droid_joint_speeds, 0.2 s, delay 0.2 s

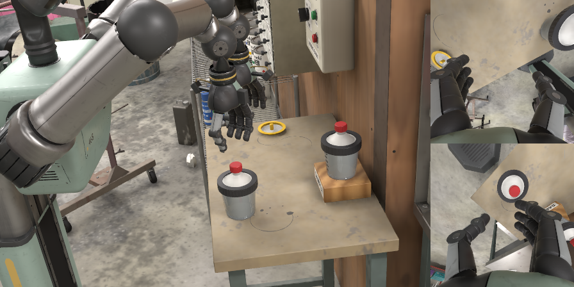R joints 128 6 -104 105 -69 34 130, 429 43 239, 0 1 -100, 50 87 1, 44, tips 0 -32 145, 23 30 147, 0 30 147, -23 30 147. L joints 140 48 -131 123 -72 25 -143, 443 272 195, -1 0 -100, -50 -87 0, 113, tips 0 66 145, 23 -65 147, 0 -65 147, -23 -64 147. Torso joints 723. Base. Camera 577 -1122 868, -14 87 -48, 99 9 -12

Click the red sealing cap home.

[0.00, 0.01, 0.00, 0.01, 0.00, 0.00, 0.00, 0.65, 0.000, 0.000, 0.000, 0.000, 0.000, 0.000, 0.000, 0.000, 0.000, 0.000, 0.000, 0.000, 0.00, 0.00, 0.00, 0.01, 0.00, 0.00, 0.01, 0.10, 0.000, 0.000, 0.000, 0.000, 0.000, 0.000, 0.000, 0.000, 0.000, 0.000, 0.000, 0.000, 0.000, 0.000, 0.000, 0.00]
